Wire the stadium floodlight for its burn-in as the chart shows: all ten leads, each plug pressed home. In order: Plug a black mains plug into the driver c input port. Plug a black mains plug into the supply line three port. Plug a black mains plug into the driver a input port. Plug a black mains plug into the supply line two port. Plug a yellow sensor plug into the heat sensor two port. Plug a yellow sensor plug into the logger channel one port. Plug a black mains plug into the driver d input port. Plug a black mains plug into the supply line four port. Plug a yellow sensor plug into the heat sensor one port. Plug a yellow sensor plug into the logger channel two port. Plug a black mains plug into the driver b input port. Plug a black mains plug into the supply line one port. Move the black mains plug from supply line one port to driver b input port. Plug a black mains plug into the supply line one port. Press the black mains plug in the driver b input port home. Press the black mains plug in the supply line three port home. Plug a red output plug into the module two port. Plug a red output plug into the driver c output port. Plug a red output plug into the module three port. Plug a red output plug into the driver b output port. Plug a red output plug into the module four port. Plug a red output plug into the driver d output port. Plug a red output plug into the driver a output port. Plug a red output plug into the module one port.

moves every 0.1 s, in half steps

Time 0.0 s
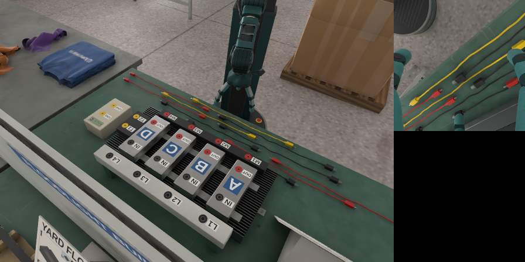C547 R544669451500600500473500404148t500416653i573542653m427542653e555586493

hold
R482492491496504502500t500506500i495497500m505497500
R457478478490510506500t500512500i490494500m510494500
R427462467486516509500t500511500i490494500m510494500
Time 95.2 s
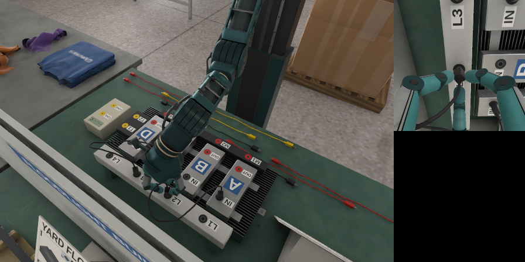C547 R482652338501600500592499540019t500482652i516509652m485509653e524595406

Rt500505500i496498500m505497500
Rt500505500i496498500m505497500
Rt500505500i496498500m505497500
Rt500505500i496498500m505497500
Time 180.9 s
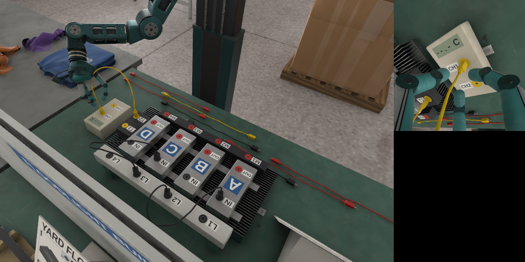C547 R405661439522596481513517598038t500472653i523513653m476514653e457610489

R502442498512500512500t500483500i516509500m484509500
R502440498513500515500t500482500i517510500m484509500
R502438498513500515500t500486500m487507500
R502438498513500515500
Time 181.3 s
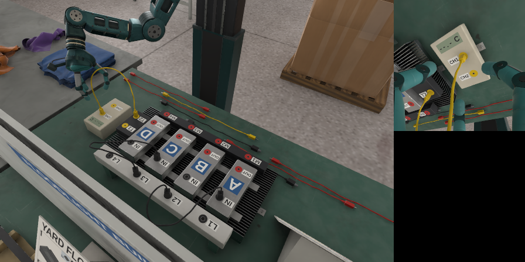C547 R405649439512599489512510599080t500451653i542524653m459524653e459611487

R500438498513498515500
R500438498513498515500i502501500
R500436498512500512500
R500438500508500508500
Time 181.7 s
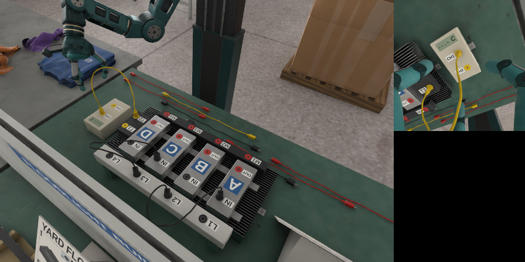C547 R405636439502600498511502599088t500448653i545526653m455526653e458610483

R500442500504500504500
R500448500
R500452500
R500460500
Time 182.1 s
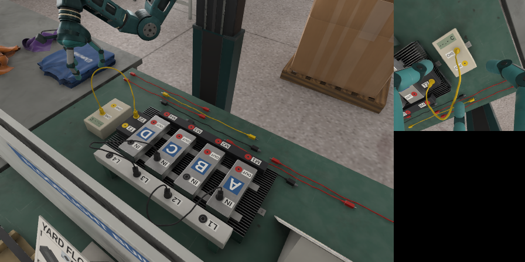C547 R405625439500600499510501599088t500448653i545526653m455526653e455606480

R500468500
R500482500
R500492500
hold
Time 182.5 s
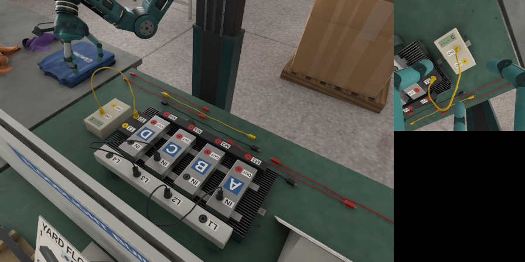C547 R405620439500600500511501599088t500448653i545526653m455526653e453605479

hold
R531510487500484506500t500502500i498499500m502499500
R563520474499466514500t500508500i493496500m507496500
R592524460497450522500t500512500i490494500m510494500
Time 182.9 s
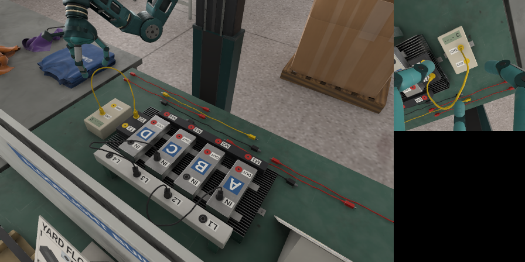C547 R413623436493600499495501600080t500452653i542524653m458524653e457608479

R602520448493440526500t500512500i490494500m510494500
R608518442491434526500t500513500i489494500m511494500
R606516442491432526500t500513500i489494500m511494500
R606518446491432526500t500513500i489494500m511494500
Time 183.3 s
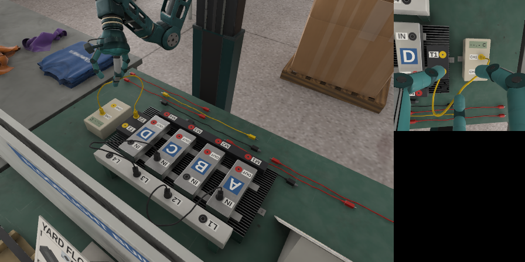C547 R435626424477596485449501586049t500469653i529517653m471517653e473616479

R606524446489432526500t500512500i489494500m511494500
R610532448487432524500t500507500i495497500m505497500
R612538452489432524500t500504499i495497499m505497499
R614548458489432522500t500505498i495497498m505497498
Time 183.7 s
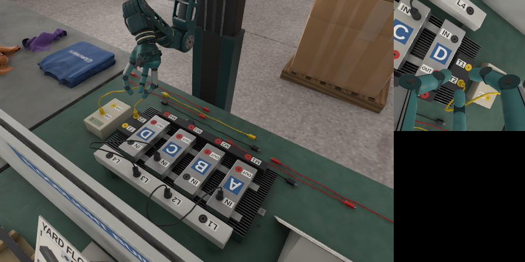C547 R458633413472589465415494552031t500478653i521512652m479512653e487621484

R613556466491432520500t500501500i497498500m503498500
R613564476491434518500
R611568484491436518500
R612568492491436518500t500499500
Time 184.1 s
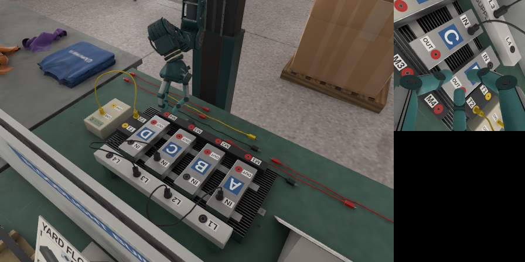C547 R482646409480583448402483509027t500479653i519511653m481511653e497624493

R616564497491436516500
R620556499489434516500
R622546499487432514500
R624536499484430511500
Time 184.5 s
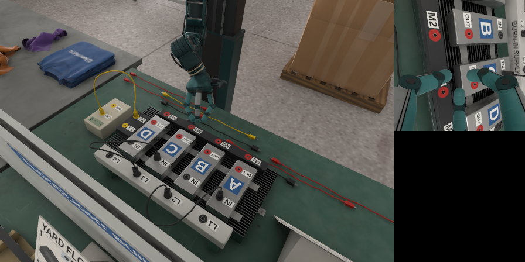C547 R507657408499577437411470465027t500478653i519511653m481511653e502624501

R624530499482428507500
R626526497482428503500
R626526495482428501500
R622536491484430497500
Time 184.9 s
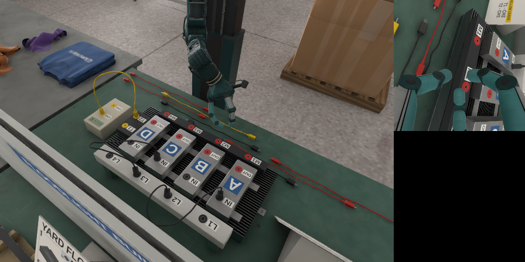C547 R535663408530569434440460431027t500478653i519511653m481511653e502624500

R614548491488432494500
R592560492492442492500
R570566493496452492500
R544566496502466492500
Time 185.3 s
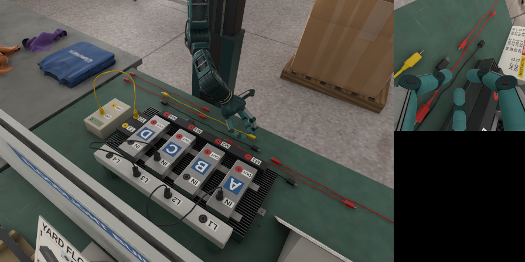C547 R554675407557563448468459415027t500478653i519511653m481511653e504623489

R528556499504476494500
R516544499502486496500
R512532496
R506518496
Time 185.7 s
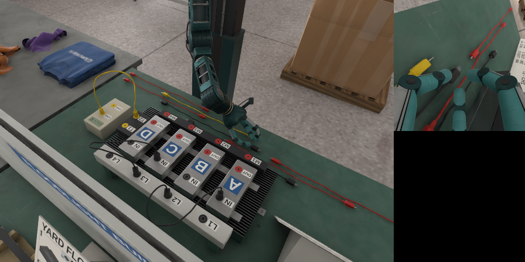C547 R558684407563562454475461411027t500478653i519511653m481511653e506621481

R502506498502500502500
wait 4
R498500500
hold
hold
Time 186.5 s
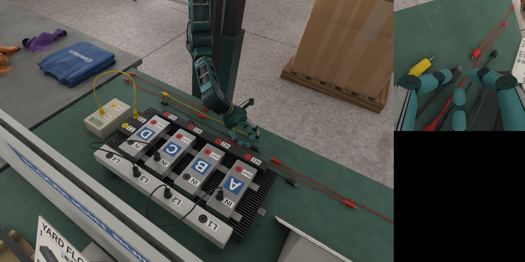C547 R557684407563563455475461411027t500478653i519511653m481511653e506621480

hold
R504510496
R508520494
R510524490498500498500
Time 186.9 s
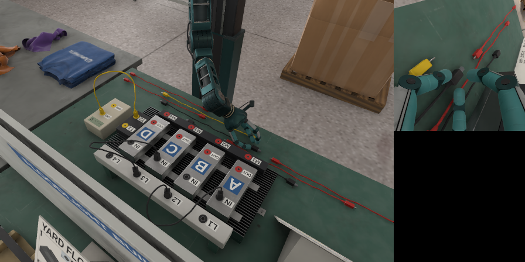C547 R558687406563563455475461411027t500478653i519511653m481511653e507620478

R510524490
R510522492
R508518494
hold
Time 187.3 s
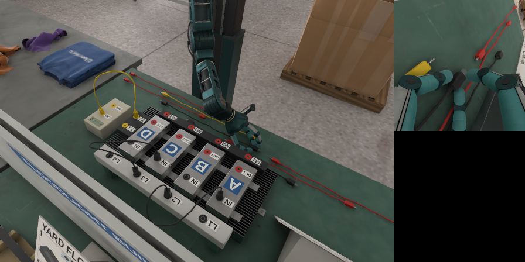C547 R560690405564562454474461412026t500480652i519511653m482511652e508619474

Rt500503501i495497500m504498500
hold
Rt500504501i495497500
Rt500504500i495497499m504497500
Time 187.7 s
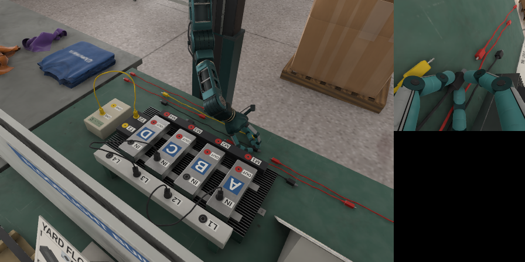C547 R560690405563562454474461412018t500483652i514508653m484509653e508619474

Rt500499500i495497500m499500500
Ri495497500
Ri496497500
Ri495497499
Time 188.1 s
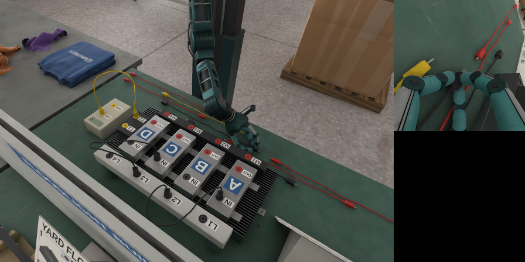C547 R560690405563562454474461412014t500483652i509505653m484509652e508619474

Ri495497500
Rt500500501i497498498m501499499
Rt500504499i493496496m505497498
Rt500505498i492495494m507496497
R502504500t500505498i491495495m508496497
R500498502t500506497i490494494m508495496
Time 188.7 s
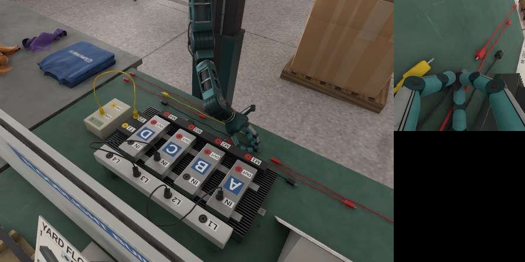C547 R560690405563562454474460412012t500484652i508505653m485509652e508619474

R494488506i489494494m509495496
R488476512t500507496i489494493m510494495
R483470513t500504498i495497497m507496497
R483468513
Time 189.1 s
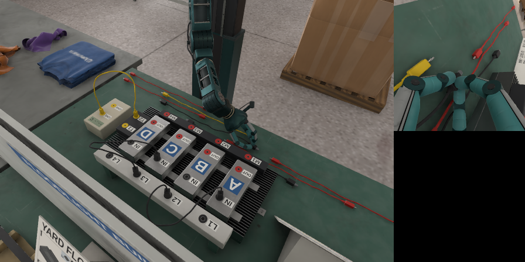C547 R558686406563563454475461411006t500484651i501501649m485508651e506621478

R488474510
R494488504t500505498
hold
hold
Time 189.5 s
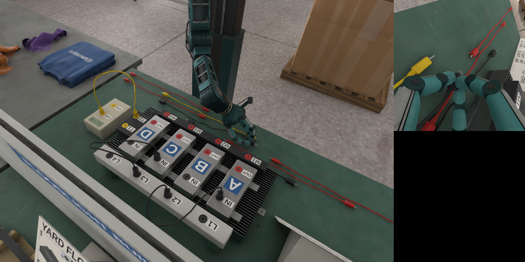C547 R556683408563563454475461411006t500484652i501501649m485509652e506621481

hold
Rt500506497i496498498m509495496
Rt500511495i491495494m515492492
Rt500514493i487493490m518490489
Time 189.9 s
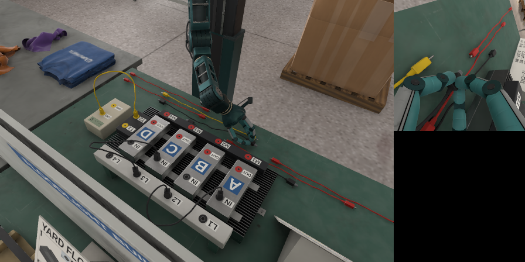C547 R556683408563562454474461412005t500484651i501501649m486508652e506621481

hold
Rt500514493i488493491m518490489
hold
hold
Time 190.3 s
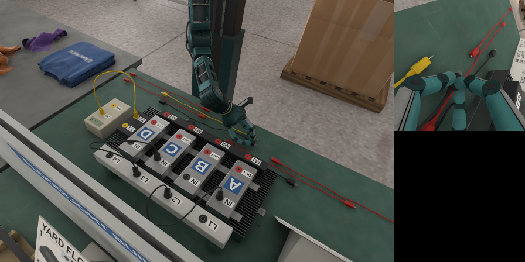C547 R556683407563562454474461411004t500485651i500500648m486508651e506621481

R492482512506512494500
R483462523514524491500
R461448534525538485500
R439442534535546479500t500516491i486492489m520488487
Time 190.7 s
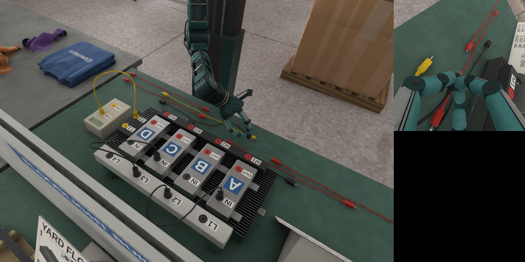C547 R551675412558564450455475414004t500485651i500500648m486508651e504623489

R417442525541554476500t500518490i484491487m523487485
R402446508541556476500t500520489i482489485m525485483
R390448496539556476500
R384446489539556476500
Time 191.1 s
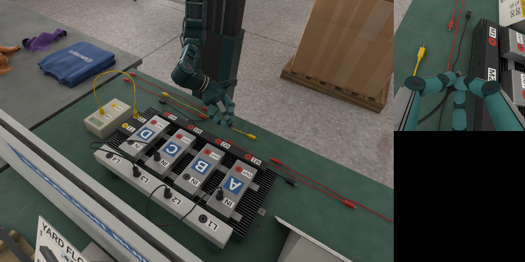C547 R530664413550570449423508436004t500485651i500500648m486508651e501624497

R382442485535554475500
R381440483533552477500
R378442485533552479500
R376444487535550481500
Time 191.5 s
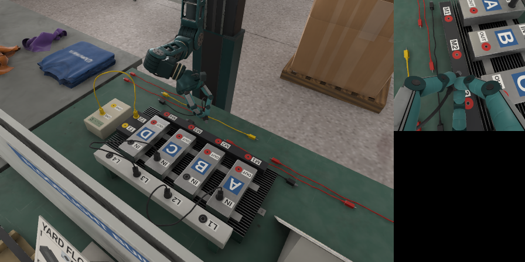C547 R505652411542575449409533473004t500485651i500500648m486508651e497624493

R374450489539550482500
R374458489541552480500
R376470491545554480500
R378480491547554478500
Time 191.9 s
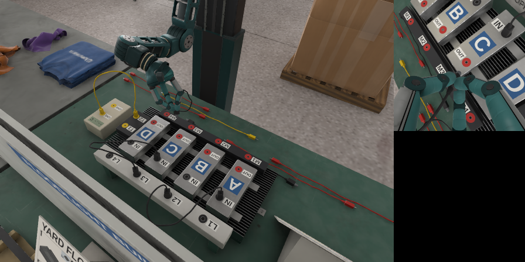C547 R479644409537584460414547519004t500485651i500500648m486508651e486621485

R384488489547554478500
R392496488547554476500
R403506482547554478500
R409512474545554480500
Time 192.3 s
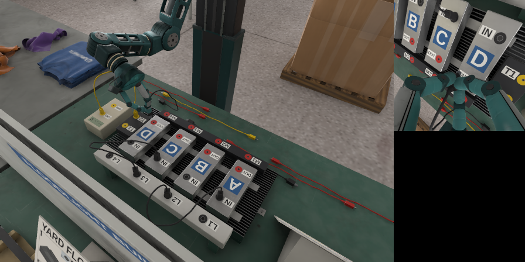C547 R457644406539589475438545564004t500485651i500500648m486508651e473615476

R417520463545554484500
R428530453543554486500
R448538446536550493500
R466544447528542501500
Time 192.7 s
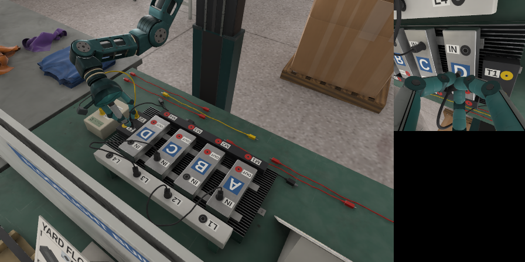C547 R444651396541590487471527592004t500485651i500500648m486508651e463606467

R484544459518526507500
R493540476510514506500
R498526488
hold
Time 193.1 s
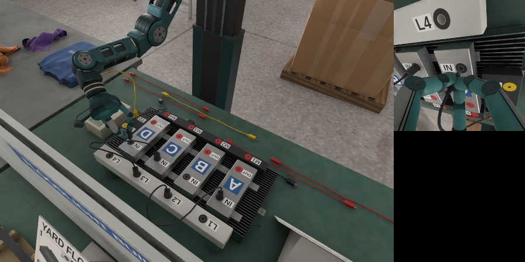C547 R442658392537592489479520596004t500485651i500500648m486508651e463603462

R500502500500500502500t500515492i489493492m518488489
Rt500514493i490494493m517489490
Rm517489489
Rm517489489
Ri490494492m517489489
